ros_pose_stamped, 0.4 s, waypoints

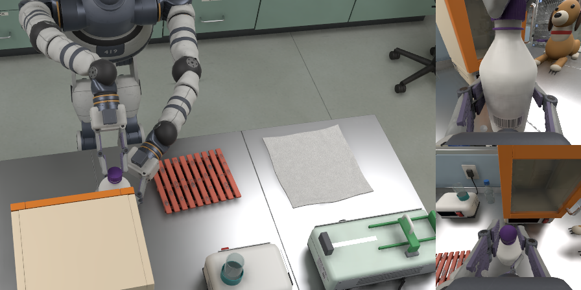R 722 -90 227, 82 -1 -57, -1 -100 0, 34. L 732 -91 99, 68 -70 -20, -72 -69 0, 79. Camera 1680 -242 1512, -59 25 -77, 25 96 12
right_pose: {position: {x: 0.7215, y: -0.0897, z: 0.2269}, orientation: {x: 0.886, y: -0.007, z: 0.464, w: 0.003}}
right_gripper: {position: 0.0342}
left_pose: {position: {x: 0.7317, y: -0.0908, z: 0.0993}, orientation: {x: 0.715, y: -0.302, z: 0.580, w: 0.248}}
left_gripper: {position: 0.0793}

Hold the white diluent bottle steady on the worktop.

right_pose: {position: {x: 0.7217, y: -0.0888, z: 0.2259}, orientation: {x: 0.884, y: -0.055, z: 0.463, w: 0.027}}
right_gripper: {position: 0.0484}
left_pose: {position: {x: 0.7317, y: -0.0908, z: 0.0992}, orientation: {x: 0.716, y: -0.304, z: 0.578, w: 0.247}}
left_gripper: {position: 0.0695}
